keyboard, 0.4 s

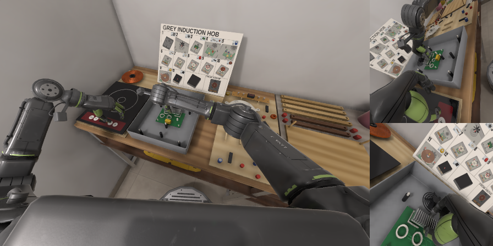R -70 505 448, 0 100 1, 32 -1 95, 10, tips 15 29 124, 15 63 125, 7 45 63, -10 43 56, -22 41 51. L -315 445 338, 2 100 4, -90 4 -43, 37, tips 15 -21 124, 23 -73 125, 7 -72 125, -10 -40 66, -22 -39 60. Base. Head 3 55. Camera 555, 0 82 57, 100 0 0

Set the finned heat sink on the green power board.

R> f7 x10 L> x1
